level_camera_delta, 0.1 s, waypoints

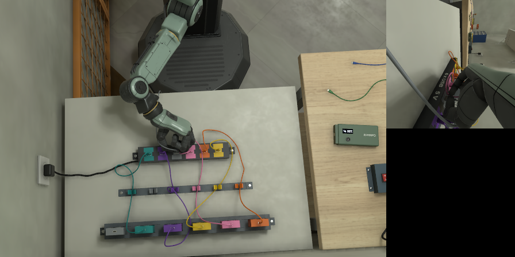R -47 1377 199, 1 64 -77, 100 -1 0, 2, tips 21 40 130, 24 68 132, 8 54 76, -14 51 68. Base. Camera 2269, 0 98 20, 100 0 0

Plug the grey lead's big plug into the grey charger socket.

R499502500500500502499t501511495i502489494m500501501r500499500 B500500500
